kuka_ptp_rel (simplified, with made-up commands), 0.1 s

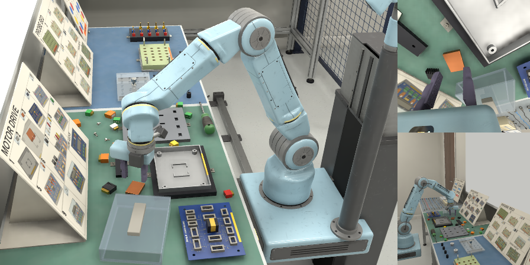R joints -9 21 8 105 -20 64 -63, 509 122 51, 0 1 -100, -90 44 0, 42. Torso joints 320. Base. Camera 558 1150 852, -15 -83 -54, -99 16 4

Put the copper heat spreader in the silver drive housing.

PTP_REL {A1 0.01, A2 0.43, A3 -0.01, A4 0.62, A5 0.30, A6 -1.27, A7 0.45}
